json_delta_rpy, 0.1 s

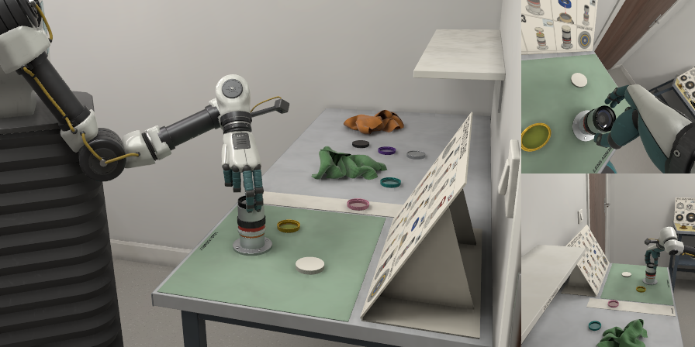R 445 -323 111, 0 0 -100, -12 -99 0, 63, tips 16 8 124, 24 86 125, 7 86 126, -10 41 62, -21 39 56. Base. Camera 159 -1483 604, 24 91 -34, 96 -27 -3

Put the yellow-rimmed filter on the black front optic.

{"arm": {"rotation": {"roll": 0.0, "pitch": 0.0, "yaw": 0.5}, "grip": 0.65, "little": {"little_x": -0.4, "little_y": 0.1, "little_z": 1.9}}}
